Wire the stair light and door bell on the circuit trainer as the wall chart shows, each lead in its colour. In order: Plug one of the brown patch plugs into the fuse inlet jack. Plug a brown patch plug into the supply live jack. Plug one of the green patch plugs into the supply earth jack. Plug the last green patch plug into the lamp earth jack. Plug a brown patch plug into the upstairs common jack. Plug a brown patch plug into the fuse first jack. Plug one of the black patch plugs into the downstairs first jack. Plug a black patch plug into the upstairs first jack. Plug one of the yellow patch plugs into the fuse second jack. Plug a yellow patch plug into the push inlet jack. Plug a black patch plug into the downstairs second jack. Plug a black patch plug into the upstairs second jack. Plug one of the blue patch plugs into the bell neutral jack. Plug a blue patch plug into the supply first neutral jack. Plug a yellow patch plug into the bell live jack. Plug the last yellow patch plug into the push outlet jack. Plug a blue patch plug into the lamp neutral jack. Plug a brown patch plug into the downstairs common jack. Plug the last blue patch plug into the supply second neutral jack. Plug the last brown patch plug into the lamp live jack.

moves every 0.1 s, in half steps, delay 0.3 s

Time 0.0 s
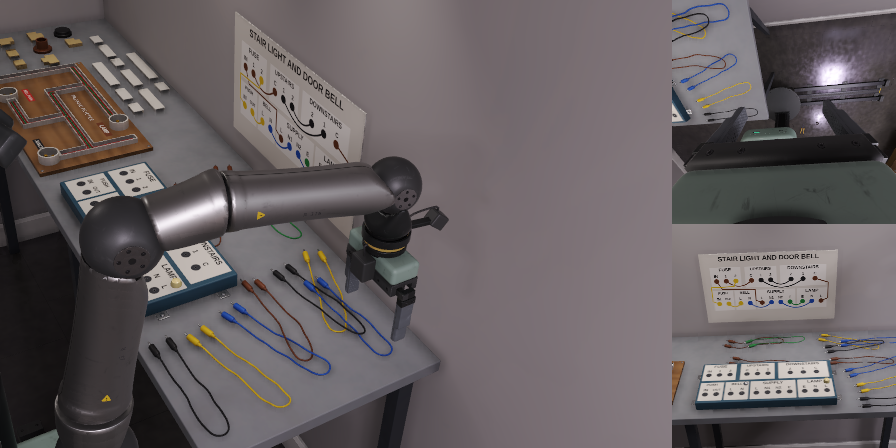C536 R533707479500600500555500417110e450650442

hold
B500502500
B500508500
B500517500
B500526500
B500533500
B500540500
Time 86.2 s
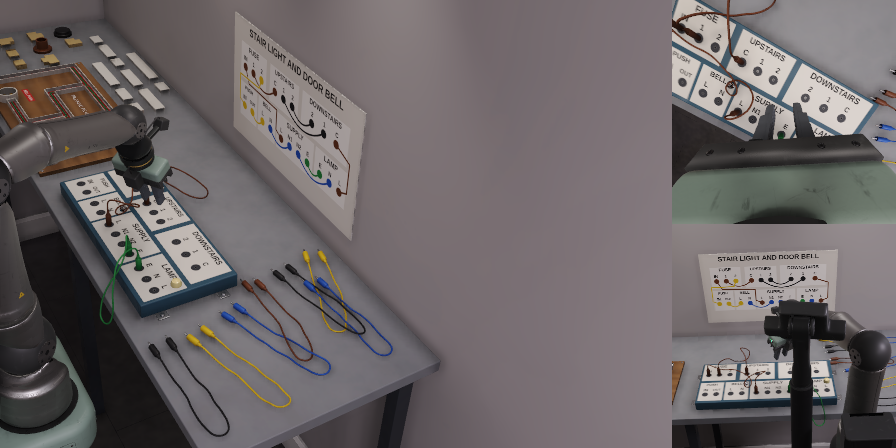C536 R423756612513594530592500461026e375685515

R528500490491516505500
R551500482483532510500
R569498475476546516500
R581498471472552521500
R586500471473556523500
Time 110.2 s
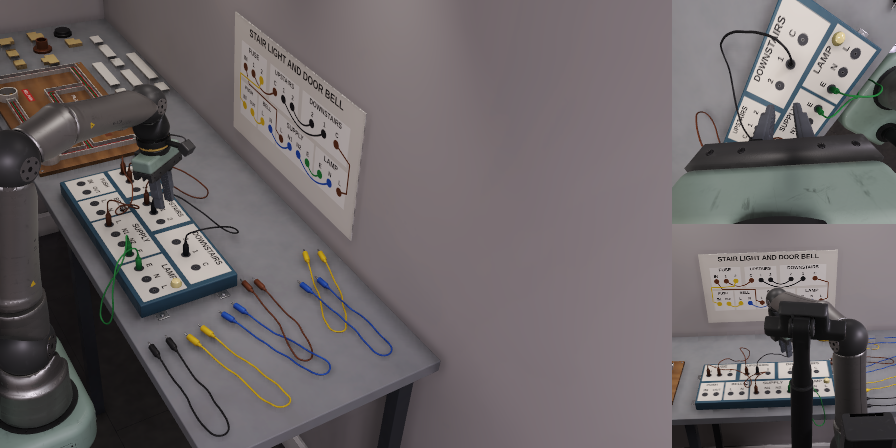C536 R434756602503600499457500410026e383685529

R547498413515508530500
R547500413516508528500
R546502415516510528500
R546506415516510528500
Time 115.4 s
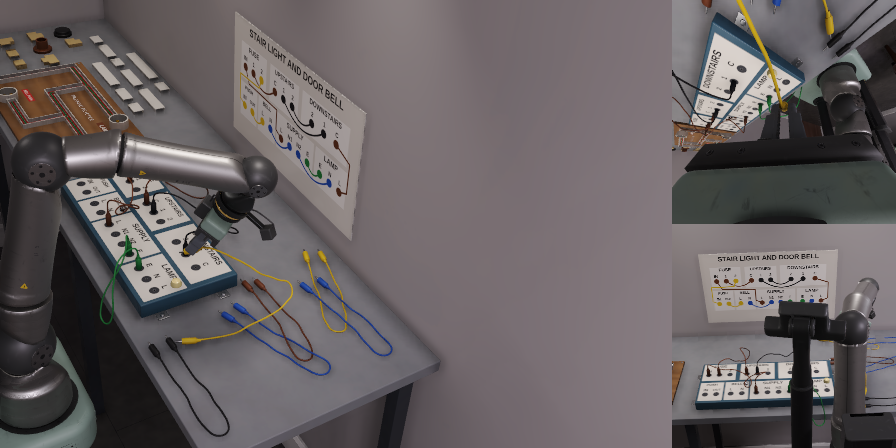C536 R449748568450586508483500401011e392686534

R459488576501472477500
R458492580502470475500
R456496584505470474500
R456500585506470474500
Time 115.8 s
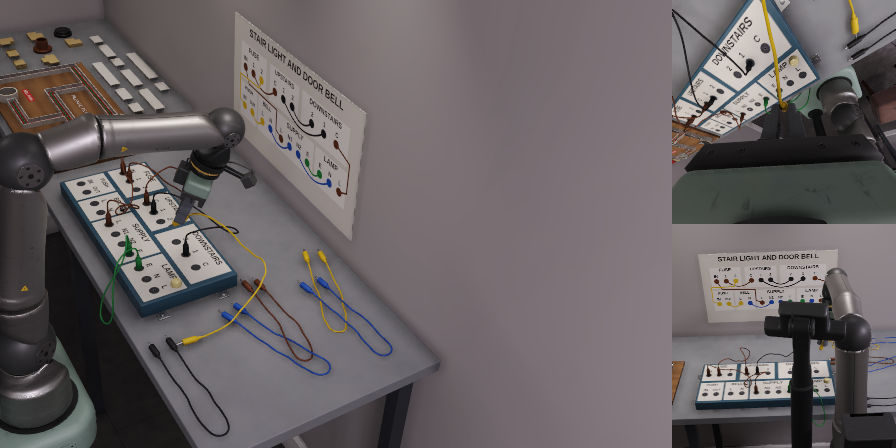C536 R440744584466594498505500400011e386686532

R455502587509468473500
R453504591511466474500
R453504591511466474500
R453508591513466475500
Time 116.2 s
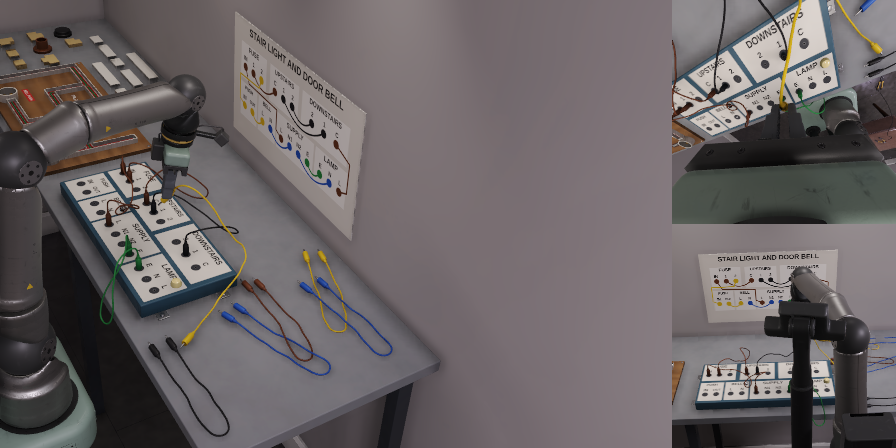C536 R429743606489599496531500405011e384685533

R453514591515466474500
R455518592517466475500
R456524590518466477500
R457532588519466480500
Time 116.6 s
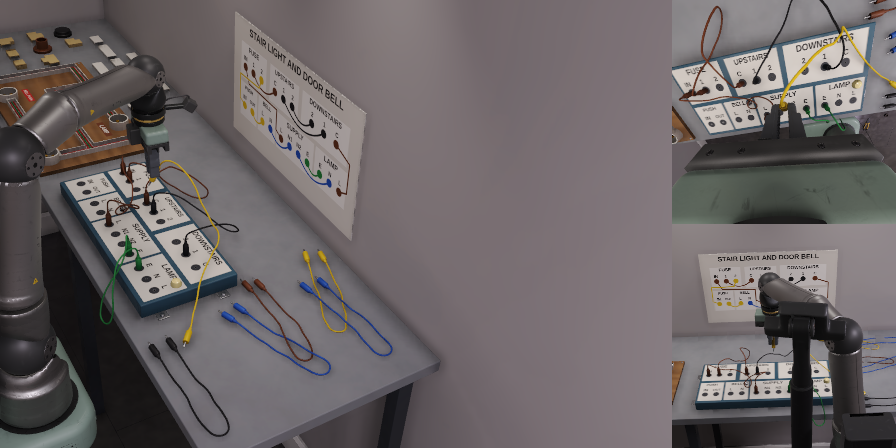C536 R420745623506600504552500415011e382686538

R459544583521466481500
R462556575523468481500
R470566561522470483500e486504514
R479572545521470485500
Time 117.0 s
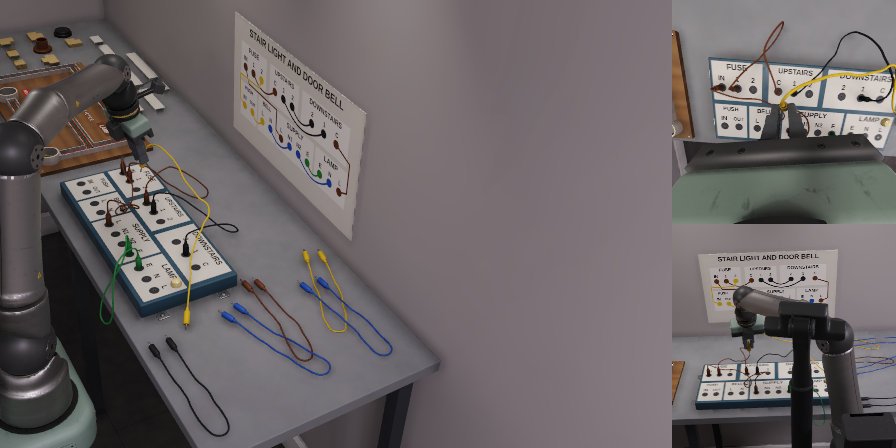C536 R410751643520596521572500431011e380687543

R488566528517476490500
R499556513514482493500
R501538503509490495500
R500520500505496498500
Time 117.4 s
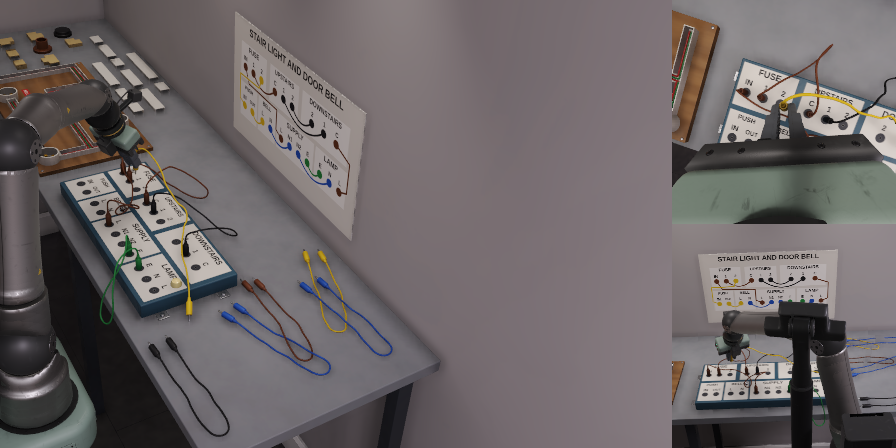C536 R403767656524587542587500451011e378688546

R500508500
hold
hold
hold
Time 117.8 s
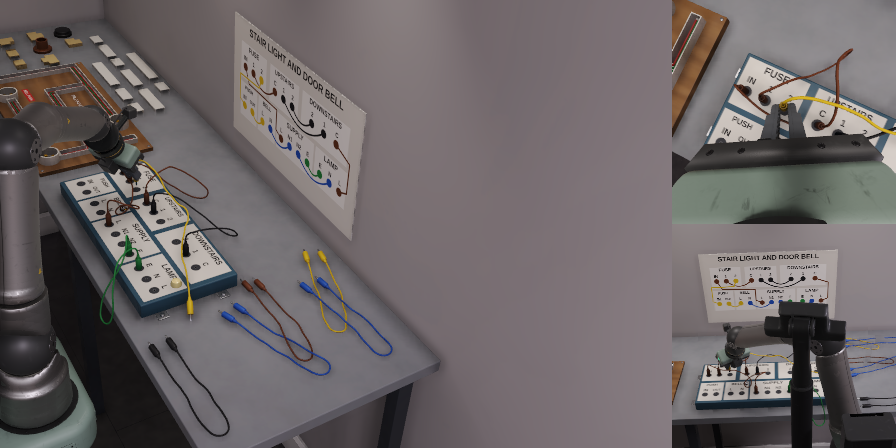C536 R403772657524585548589500455011e378688546

hold
R501506498
R499512497
R501516498
R500518500
R500518500
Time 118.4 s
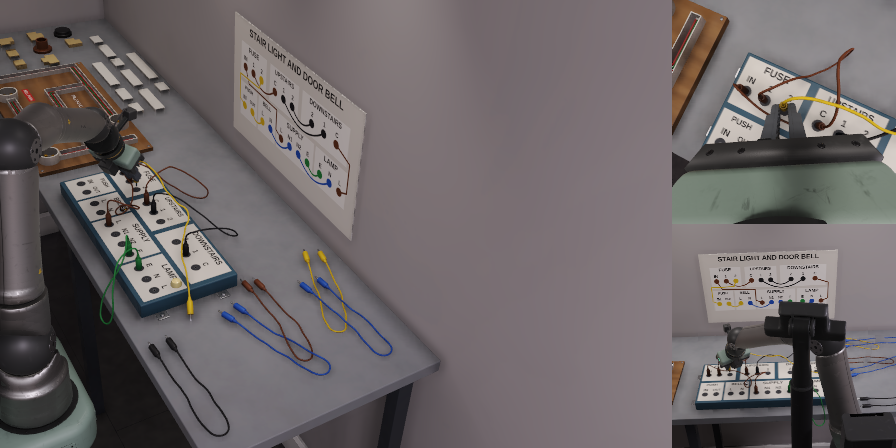C536 R403774656524585548589500455011e378688546

R501520498
R501526498
R501530498
R501530498
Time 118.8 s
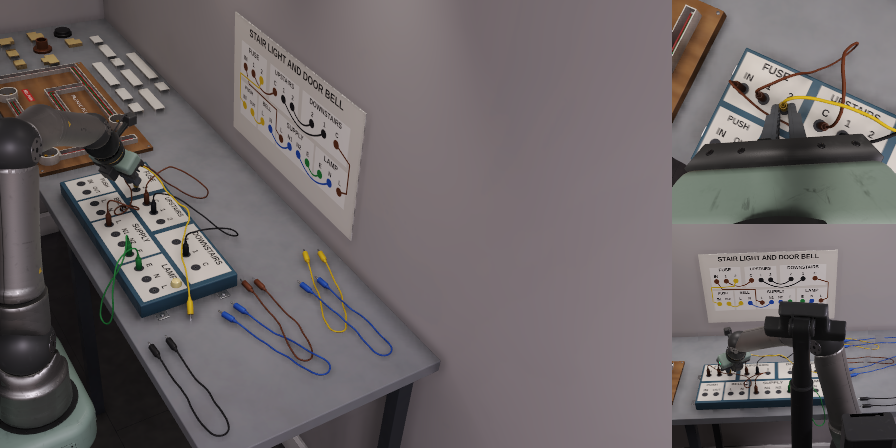C536 R403776656524584548589500455011e378688547

R501520498
R503512499
R503506499
R501504498
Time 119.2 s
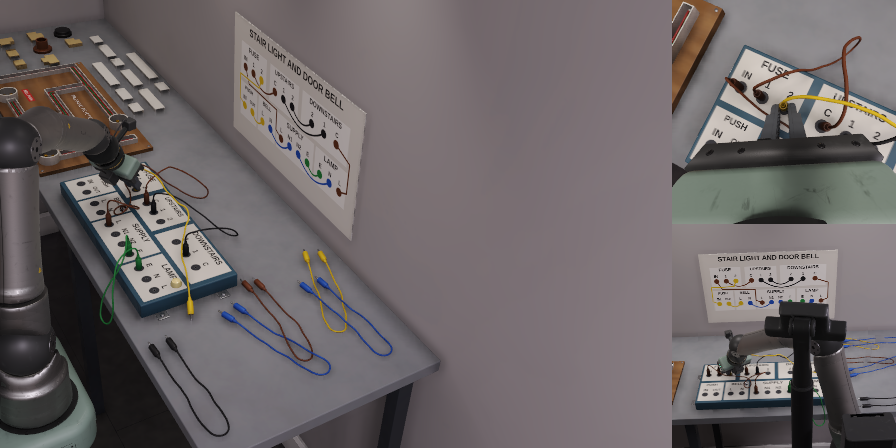C536 R403778656524583550589501455012e378688548

hold
hold
R500500500500500500500
hold
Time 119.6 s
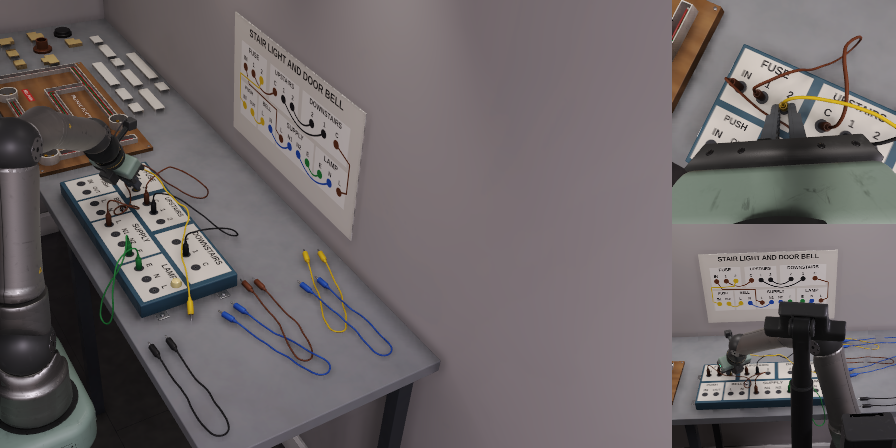C536 R403778656524584549589501455011e378688548

hold
hold
R500500500500500500514
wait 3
R499496497
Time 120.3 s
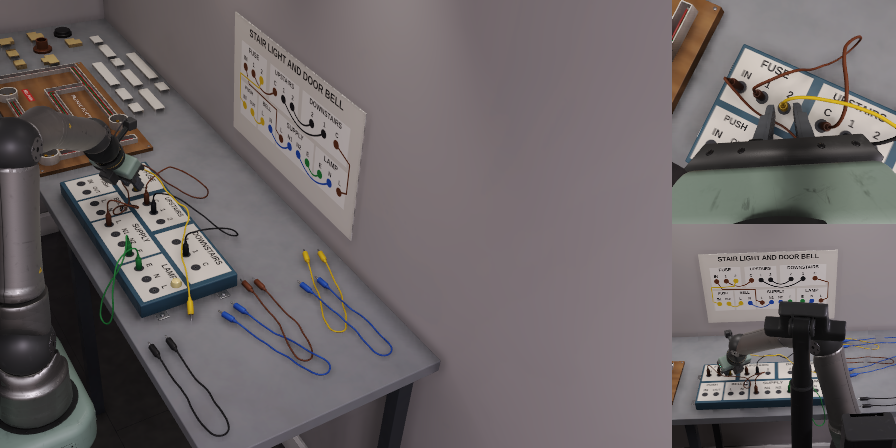C536 R403778656524584548589501455025e378688548

R498488490498500499500
R495472481495498502500
R498446469490496504500
R507430457482494508500
R521426450476490511500
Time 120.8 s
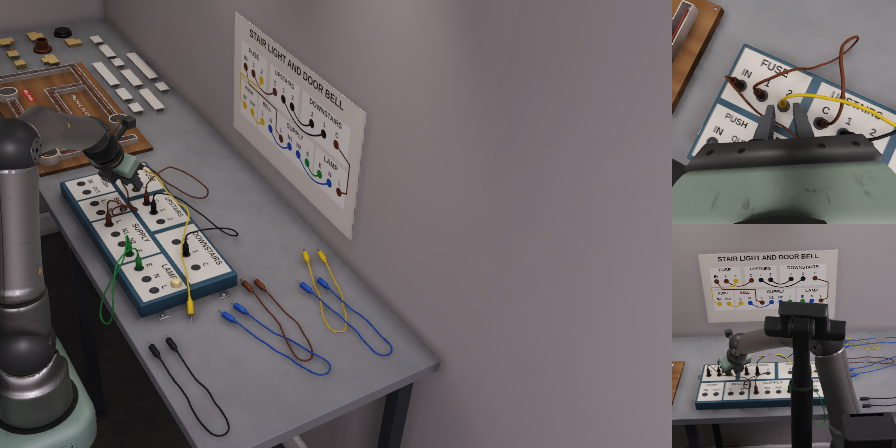C536 R402775654523585547590500456025e378687545

R535430443470486514500
R542444431469486513500
R548458422469488513500
R551470415468488510500
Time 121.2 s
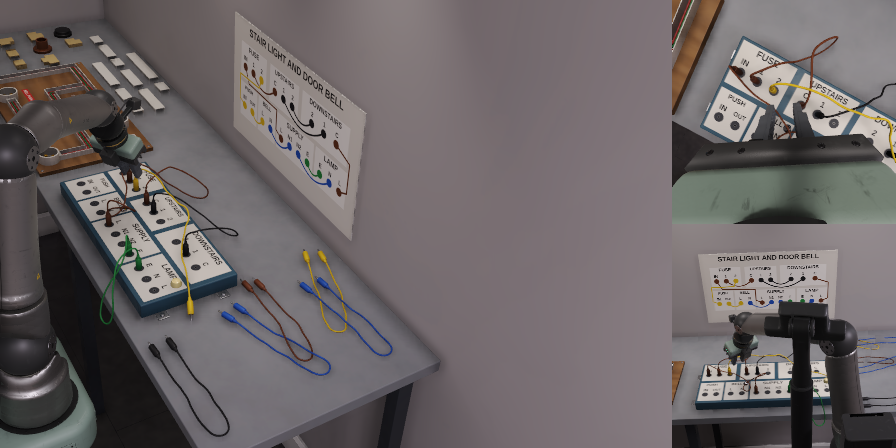C536 R406759643514593533593500463025e380686537

R552480411466488509500
R551488409466486509500
R551494409466486509500
R551496409466488508500
